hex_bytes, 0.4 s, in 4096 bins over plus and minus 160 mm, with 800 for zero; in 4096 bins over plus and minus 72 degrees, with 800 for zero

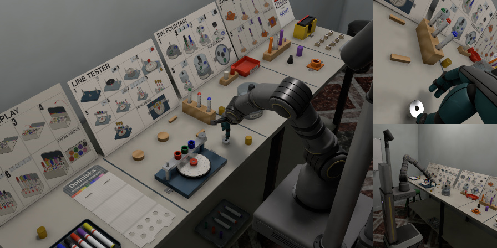R 141 1026 1243, 0 100 0, -7 0 100, 38, tips 13 14 104, 20 65 105, 5 65 105. Base. Camera 1920, 0 62 78, 100 1 0

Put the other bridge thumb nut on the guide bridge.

7F68039658008008009517FF8368008007F28008007F8801800800800
